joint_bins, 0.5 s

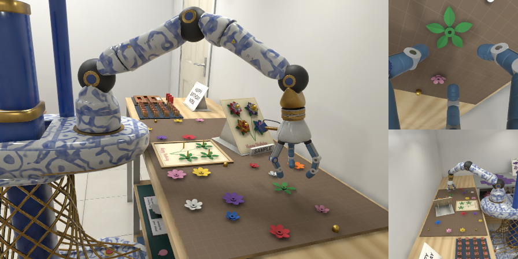R joints 15 54 -31 71 32 52 -51, 586 -336 77, 15 -10 -98, 99 2 15, 67, tips 0 -42 147, 36 21 146, -36 21 146. Torso joints 511. Base. Camera 108 -894 402, 29 90 -32, 96 -28 7

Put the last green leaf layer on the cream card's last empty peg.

138 155 120 77 128 182 187 121 128 128 128 128 128 128 128 128 128 128 128 128 128
